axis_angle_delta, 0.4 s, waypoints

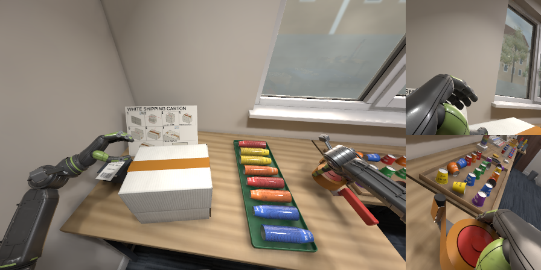R 436 -609 94, 25 -5 -97, -11 -99 2, 96, tips 16 -8 123, 22 111 122, 5 108 125, -12 104 122, -28 101 104. L 477 226 287, 12 -94 -30, -75 11 -65, 45, tips 15 -17 124, 21 -77 125, 4 -77 125, -13 -78 122, -27 -80 109. Base. Head -5 38. Camera 108 -8 618, 79 -6 -61, -8 -100 0

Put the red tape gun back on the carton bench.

right position: 0.0 0.1 -4.7; rotation: -0.10 0.99 0.09 0.1; gripper: 8.8; thumb: -0.3 2.1 0.1; index: -0.2 -3.7 0.6; middle: 0.0 -1.5 0.1; ring: 0.1 -0.9 0.2; little: 0.0 0.0 0.0
left position: -3.7 3.0 -5.9; rotation: -0.83 -0.39 -0.41 16.5; gripper: 4.6; thumb: 0.0 0.0 0.0; index: 0.0 0.0 0.0; middle: 0.0 0.0 0.0; ring: 0.0 0.0 0.0; little: 0.0 0.0 0.0
base: 0.0 0.0 0.0
head: -0.1 0.0
